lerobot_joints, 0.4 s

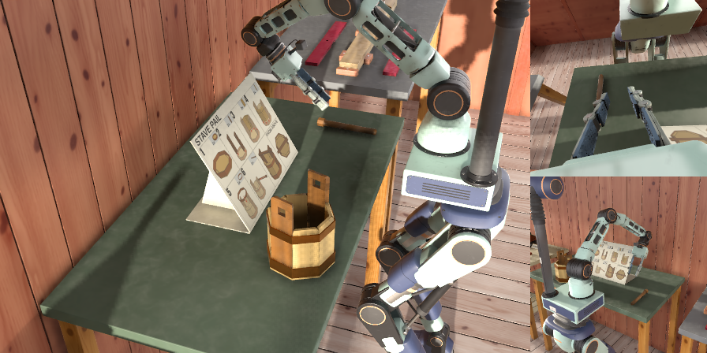R joints -6 44 -23 83 0 97 -29, 399 -109 964, -70 -8 -71, -18 98 7, 43. Torso joints 320. Base. Camera -81 1519 1856, 31 -76 -57, -93 -36 -3
{"j1.pos": -6.2, "j2.pos": 44.4, "j3.pos": -23.0, "j4.pos": 83.4, "j5.pos": -0.4, "j6.pos": 97.1, "j7.pos": -29.0, "grip.pos": 31, "t1.pos": 320.0, "forward.pos": 0.0, "left.pos": 0.0, "turn_left.pos": 0.0}

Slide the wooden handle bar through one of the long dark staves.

{"j1.pos": 4.1, "j2.pos": 64.0, "j3.pos": -24.0, "j4.pos": 62.0, "j5.pos": 1.1, "j6.pos": 105.0, "j7.pos": -27.9, "grip.pos": 31, "t1.pos": 320.1, "forward.pos": 0.1, "left.pos": -0.1, "turn_left.pos": 0.0}
